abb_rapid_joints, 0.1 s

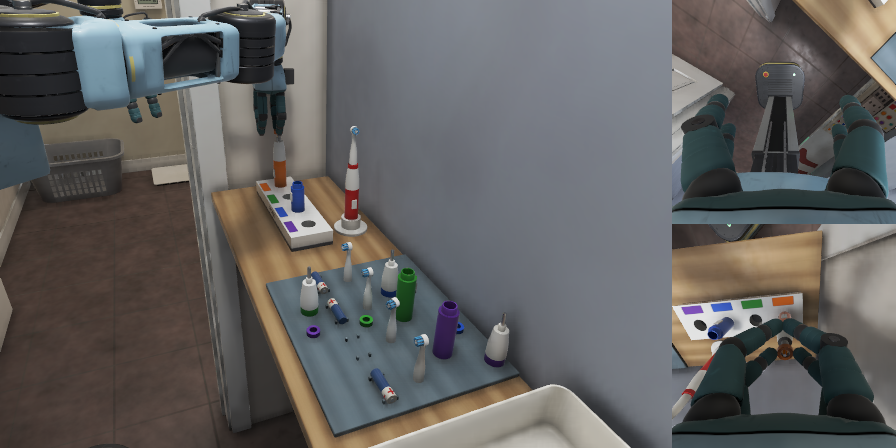R joints 88 10 -85 50 87 -92 -11, 594 -79 171, -3 2 -100, 63 77 -1, 0, tips 19 -8 131, 19 6 131, -19 18 131, -19 -16 131. L joints 101 11 -78 115 -74 97 16, 283 -34 278, 0 0 -100, 0 -100 0, 112, tips 19 66 131, 19 -66 131, -19 -66 131, -19 66 131. Torso joints 765. Base. Camera -175 -763 494, 73 48 -48, 56 -83 2
T_ROB_R: MoveAbsJ [87.6,9.7,-85.0,49.6,86.8,-92.5,-10.8], vmax, fine, tool0;
T_ROB_R: g_MoveTo 0.0;
T_ROB_R: Set_thumb [18.6,-7.9,131.3];
T_ROB_R: Set_index [18.6,5.8,131.5];
T_ROB_R: Set_middle [-18.6,18.3,131.1];
T_ROB_R: Set_ring [-18.6,-15.7,130.8];
T_ROB_L: MoveAbsJ [101.2,11.1,-78.5,115.4,-74.2,97.5,16.4], vmax, fine, tool0;
T_ROB_L: g_MoveTo 111.7;
T_ROB_L: Set_thumb [18.6,66.1,131.0];
T_ROB_L: Set_index [18.6,-66.1,131.0];
T_ROB_L: Set_middle [-18.6,-66.1,131.0];
T_ROB_L: Set_ring [-18.6,66.1,131.0];
Set_torso [765.4];
Set_base [0.0,0.0,0.0];

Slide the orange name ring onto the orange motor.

T_ROB_R: MoveAbsJ [86.6,9.6,-86.2,49.4,86.9,-90.7,-11.0], vmax, fine, tool0;
T_ROB_R: g_MoveTo 0.1;
T_ROB_R: Set_thumb [18.6,-6.2,130.8];
T_ROB_R: Set_index [18.6,3.9,130.5];
T_ROB_R: Set_middle [-18.6,17.0,130.7];
T_ROB_R: Set_ring [-18.6,-13.7,130.2];
Set_base [0.1,0.2,0.0];
